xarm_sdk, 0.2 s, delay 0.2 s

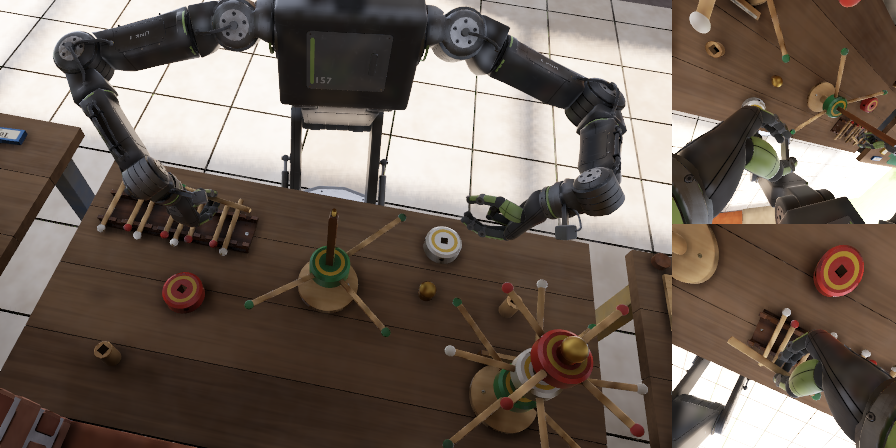R 254 -289 118, -76 39 -53, 53 -10 -84, 7, tips 15 37 124, 24 59 125, 6 59 125, -10 42 56, -22 41 51. L 360 249 277, -45 -87 -21, -27 -9 96, 30, tips 15 -24 124, 23 -70 126, 7 -69 125, -10 -40 66, -21 -39 60. Base. Camera 893 -44 1073, -52 3 -85, -2 100 5
right.set_servo_cartesian([253.5, -289.1, 118.5, -122.0, -7.8, 67.7])
right.set_gripper_position(64)
right.move_thumb(15.4, 36.6, 124.4)
right.move_index(23.8, 58.9, 125.4)
right.move_middle(6.2, 58.8, 125.4)
right.move_ring(-10.3, 42.0, 56.3)
right.move_little(-21.8, 41.3, 50.9)
left.set_servo_cartesian([360.5, 248.7, 277.5, 102.3, -10.9, -29.7])
left.set_gripper_position(268)
left.move_thumb(15.1, -24.3, 124.3)
left.move_index(23.4, -69.5, 125.9)
left.move_middle(6.5, -69.5, 125.5)
left.move_ring(-9.9, -40.4, 66.2)
left.move_little(-21.3, -39.3, 59.6)
base.move(0.0, 0.0, 0.0)

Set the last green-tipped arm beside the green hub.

right.set_servo_cartesian([255.7, -176.0, 127.5, -114.2, 5.4, 44.7])
right.set_gripper_position(0)
right.move_thumb(17.0, 49.7, 120.2)
right.move_index(22.6, 53.2, 123.5)
right.move_middle(5.4, 52.1, 122.5)
right.move_ring(-10.5, 42.2, 56.0)
right.move_little(-21.4, 41.3, 50.8)
left.set_servo_cartesian([360.4, 248.6, 277.7, 102.4, -10.9, -29.7])
left.set_gripper_position(266)
left.move_thumb(15.2, -24.0, 124.8)
left.move_middle(6.5, -69.3, 125.7)
left.move_ring(-10.0, -40.7, 66.3)
left.move_little(-21.0, -39.3, 58.9)
